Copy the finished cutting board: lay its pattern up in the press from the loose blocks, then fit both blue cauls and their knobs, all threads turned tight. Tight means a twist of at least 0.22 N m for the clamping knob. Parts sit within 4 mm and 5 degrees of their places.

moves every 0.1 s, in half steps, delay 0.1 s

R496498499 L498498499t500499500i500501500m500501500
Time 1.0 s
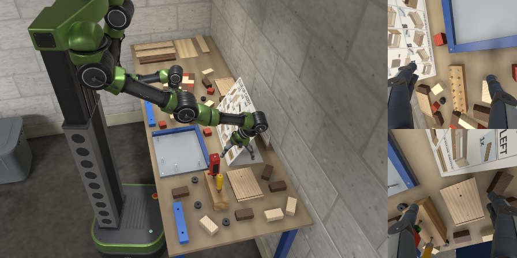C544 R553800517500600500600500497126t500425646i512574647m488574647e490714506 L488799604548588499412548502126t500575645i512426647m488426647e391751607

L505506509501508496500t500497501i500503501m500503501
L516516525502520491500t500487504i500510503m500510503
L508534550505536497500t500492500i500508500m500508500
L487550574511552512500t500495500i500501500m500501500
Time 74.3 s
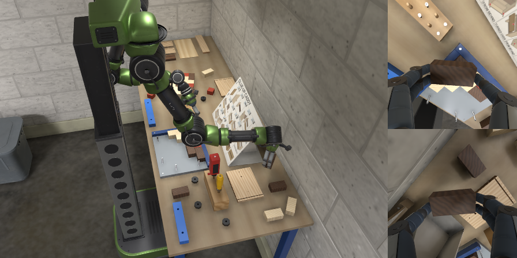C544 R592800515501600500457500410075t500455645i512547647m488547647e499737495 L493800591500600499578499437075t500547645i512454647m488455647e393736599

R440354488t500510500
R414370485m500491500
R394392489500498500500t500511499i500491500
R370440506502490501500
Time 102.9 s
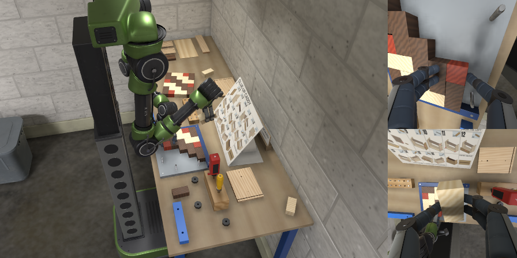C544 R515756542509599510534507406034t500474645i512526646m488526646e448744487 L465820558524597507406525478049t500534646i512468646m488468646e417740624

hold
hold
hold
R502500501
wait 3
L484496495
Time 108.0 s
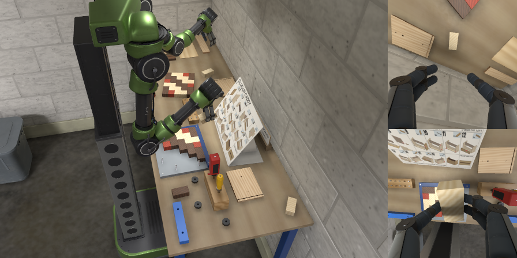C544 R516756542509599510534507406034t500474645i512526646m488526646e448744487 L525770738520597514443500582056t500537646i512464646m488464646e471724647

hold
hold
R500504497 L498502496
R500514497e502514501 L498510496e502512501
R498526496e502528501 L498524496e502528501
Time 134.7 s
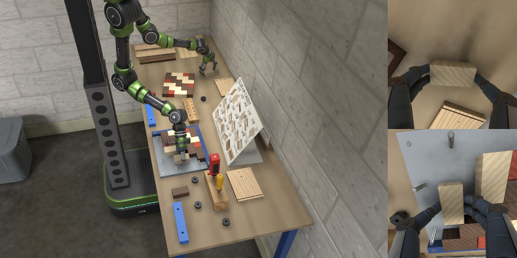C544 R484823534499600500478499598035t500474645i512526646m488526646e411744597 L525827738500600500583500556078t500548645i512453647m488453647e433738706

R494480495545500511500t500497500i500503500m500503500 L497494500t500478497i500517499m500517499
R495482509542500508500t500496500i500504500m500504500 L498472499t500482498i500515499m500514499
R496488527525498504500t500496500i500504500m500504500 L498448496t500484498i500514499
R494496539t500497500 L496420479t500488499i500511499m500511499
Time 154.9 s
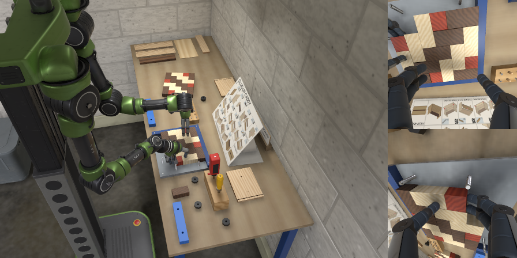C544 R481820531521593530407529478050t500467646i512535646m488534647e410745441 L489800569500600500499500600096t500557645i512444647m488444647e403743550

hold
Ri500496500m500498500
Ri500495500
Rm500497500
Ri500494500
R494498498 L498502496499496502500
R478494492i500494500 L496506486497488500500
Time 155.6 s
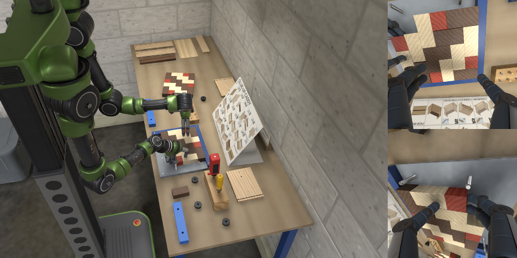C544 R481820531521593530407528478050t500467646i512535647m488534647e410745441 L489800569500600500499500600096t500557645i512444647m488444647e403743550

R468482489i500494500m500497500 L494510475496480499500
R473460489i500497500m500500499 L492512462496472499500
R487448474499502502500i500502500m500501500 L489516450493464497500
R505456437493506505500 L489524434489452494500
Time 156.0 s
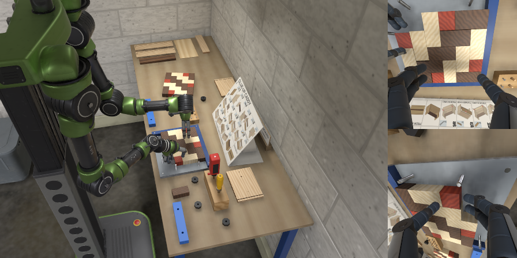C544 R478817530522593530407529478046t500467646i512529647m488531647e408745438 L489802565501600498488502599096t500557645i512444647m488444647e404743549

R514476396488510508500i500503500 L490528420486442489500
R519490371487512510500 L490528410481434485500
R521496363486514512500t500496500i500505500m500504500 L491522403477432481500
R522498358484516513500 L490518397474428479500
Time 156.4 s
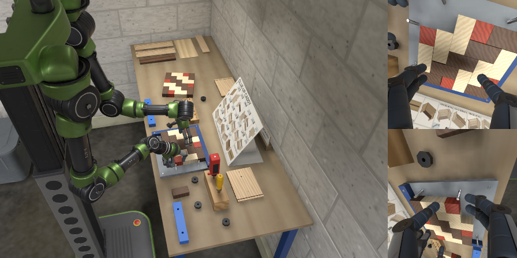C544 R479812514519595524405523482048t500467646i512532647m488532647e402744430 L487807552509599492456511589096t500557645i512444647m488444647e404743548

R520496357484516513500 L488514393471426479500
R520494357484516513500 L487508389467422484500
R520488360484516513500 L486506386466420491500
R520480360484516513500 L486504383468418502500
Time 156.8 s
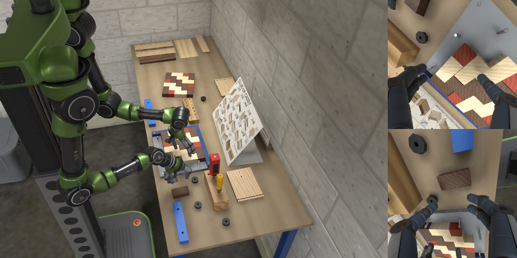C544 R483811488512598514402514489055t500463645i512536647m488536647e391742428 L486809532527595484425531558096t500557645i512444647m488444647e400744547

R522468364486516512500 L487504379467418515500
R520460370487514513500 L490504372472422529500
R517456383487514513500 L491506367475428541500
R515458404490510510500 L494508367478438549500
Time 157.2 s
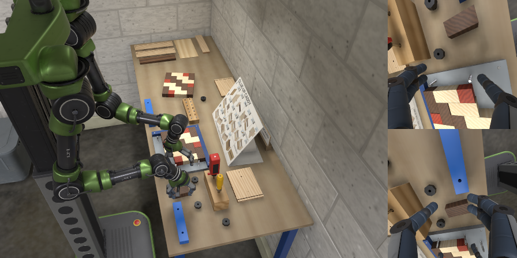C544 R487806464505600505400505498055t500463645i512536647m488536647e385741434 L484811511530594482405531508096t500557645i512444647m488444647e402744544

R511468432492508507500 L497512379481452549500
R504480463495504503500 L504520406485472534500
L509524438491486518500
L507516469495496506500
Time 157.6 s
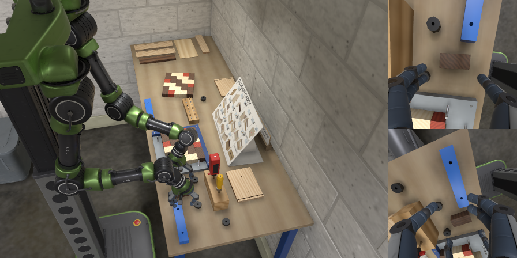C544 R489801450500600501400500503055t500463645i512536647m488536647e385742439 L483813489509597479403503475096t500557645i512444647m488444647e417739537

hold
hold
hold
L499500502
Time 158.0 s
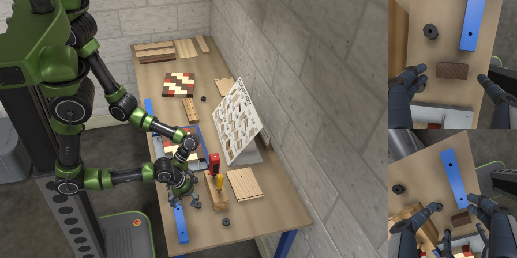C544 R489800449500600500400500503055t500463645i512536647m488536647e385742439 L484815485506597477404500473096t500557645i512444647m488444647e421737535

hold
hold
hold
hold
hold
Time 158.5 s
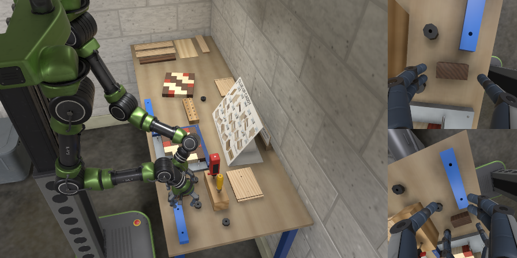C544 R489800449500600500400500503055t500463645i512536647m488536647e386742439 L484816485506597477404500473096t500557645i512444647m488444647e421737535

hold
R497498503
hold
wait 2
L496526505t500499500i500501500
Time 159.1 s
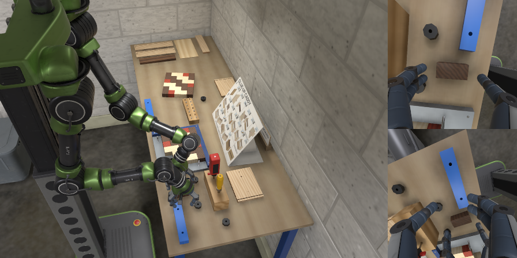C544 R489800450500600500400500503055t500463645i512536647m488536647e386742438 L484816485506597477404500473096t500557645i512444647m488444647e421737535

L497552507500498500500t500492501i500506501m500505501
L497562507t500496500i500503500m500503500
L499552504t500495500i500508500m500508500
L497534503t500496500i500504500m500509500
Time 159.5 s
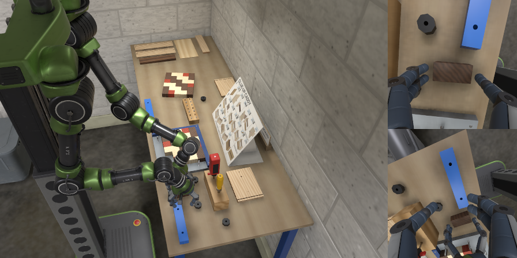C544 R489800450500600500400500503055t500463645i512536647m488536647e386742438 L484824486506597477404499472087t500552646i512448647m488447647e423736534

L497520500t500495500i500505500m500504500
Lt500495500i500504500m500504500
L497500500t500494500i500505500m500504500
Lt500484498i500512499m500512499
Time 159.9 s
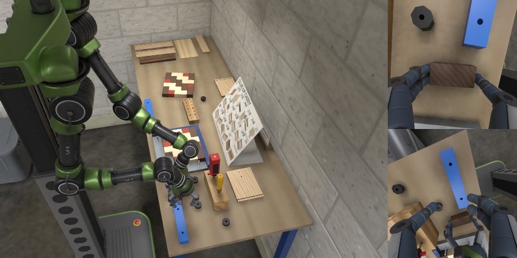C544 R489800450500600500400500503055t500463645i512536647m488536647e386742438 L484828486506597477404500472077t500548646i512453647m488453647e426734533

L499492502t500474496i500519498m500520498
L499472502t500478497i500517498m500518498
L496446505498496499500t500481498i500516499m500517499
L489422520498478499500t500487499i500513499m500513499
L480410541500458500500t500490500i500510500m500510500
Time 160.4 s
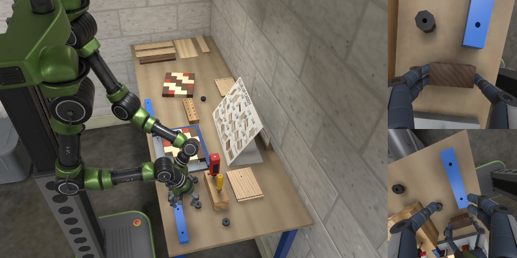C544 R489800450500600500400500503055t500463645i512536647m488536647e386742438 L484824486507597477404500472074t500545645i512454647m488454647e423736534

L469424565500432500500t500492500i500508500m500508500
L463446581500412500500t500493500i500507500m500507500
L457472591499400502500t500493500
L457486591499398502500m500508500
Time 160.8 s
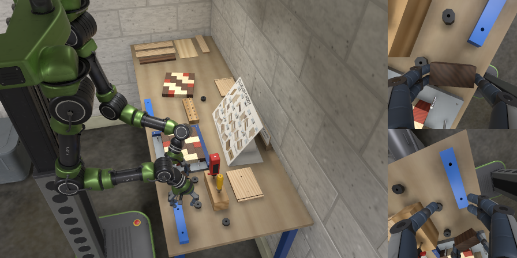C544 R489800450500600500400500503055t500463645i512536647m488536647e386742438 L480810496515597481420500440075t500546645i512454647m488454647e404743543

L457494591500398500500t500492500
L459498590500398500500t500491500i500508500
L461500587501402498500t500490500m500509500
L464504579500408497500
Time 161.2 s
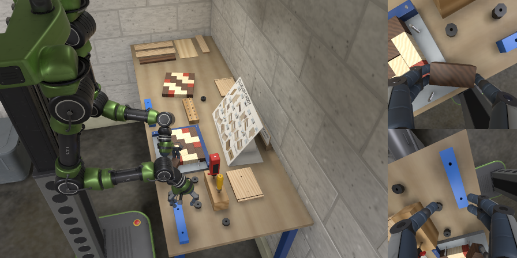C544 R489800450500600500400500503055t500463645i512536647m488536647e386742438 L473809513522597493472500404075t500547645i512454647m488454647e381745550

L473516563501430498500
L481526543501452498500
L491524521501476498500m500509499
R500500500
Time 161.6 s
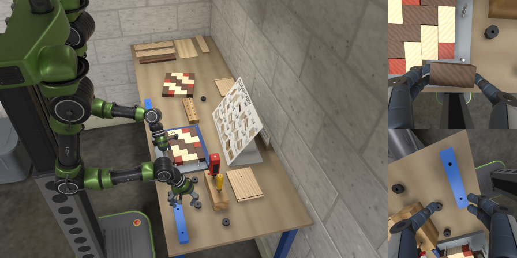C544 R489800450500600500400500503055t500463645i512536647m488536647e386742438 L468811525523597504518500402075t500547645i512454647m488454647e368743552

L499504502
hold
hold
hold
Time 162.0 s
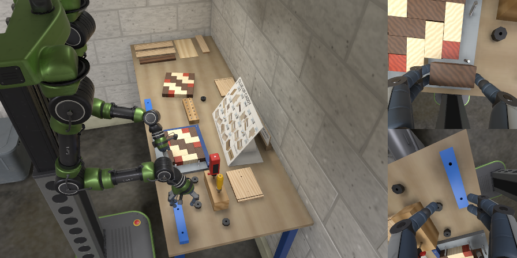C544 R489800450500600500400500503055t500463645i512536647m488536647e386742438 L468813526523597505523500403075t500547645i512454647m488455647e367743552

R494522501496496499500 L496518502
R490544502490490500500 L495540503t500491500i500507500m500508500
R481562505477478500500 L497550503
R474562507466468498500 L499546502
R472558506467468496500 L500532500
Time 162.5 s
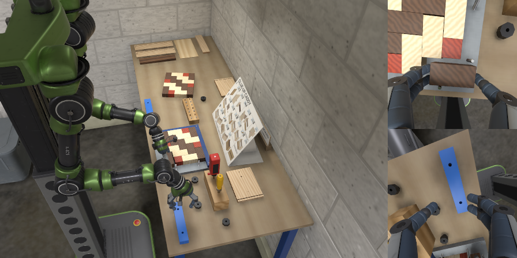C544 R488807450500600494400500497055t500463645i512536647m488536647e386742437 L467818527523597505522500403075t500547645i512454647m488455647e367743552

R478550502474476497500 L500520500t500493500i500506500m500506500
R486532502487486497500 Lt500498500i500502500m500502500
R494514501494494498500 Lt500501500i500499500m500499500
R497502500 Lt500502500i500498500m500498500
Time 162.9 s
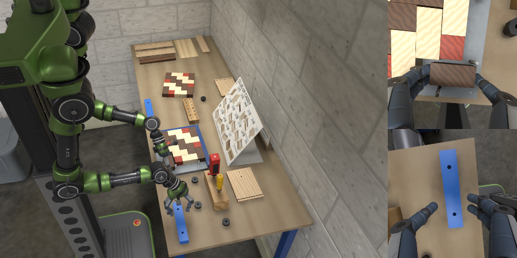C544 R484816450504597477402500481055t500463645i512536647m488536647e385741433 L468823527523597505522500403076t500547646i512454647m488454647e369744552

Lt500503500i500496500m500497500
Lt500504500i500496500m500496500
Lt500503500
hold
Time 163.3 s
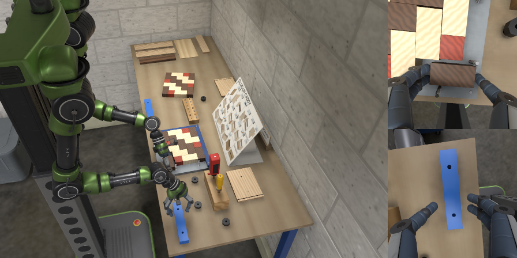C544 R484816451505597476402500481055t500463645i512536647m488536647e385741433 L468823527523597505522500403082t500550646i512451647m488451647e369744552

L497498497503500503500t500502500i500498500m500497500
L492486494521500506500i500498500m500498500
L489474494535500510500
L488476508531500507500
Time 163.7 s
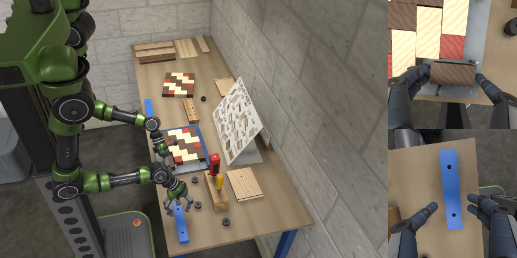C544 R484816451505597476402500481055t500463645i512536647m488536647e385741433 L467823526522597509522504403087t500553646i512449647m488448647e369744552

L490486525517500504500
L492496535
L498498534
L500500528
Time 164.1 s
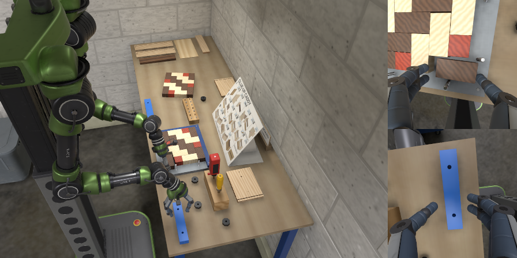C544 R484816450504597476402500481055t500463645i512536647m488536647e385741433 L466819530519596522522518404089t500554646i512448647m488448647e369744553

L501500521
L502500507
L498498493
L476498486
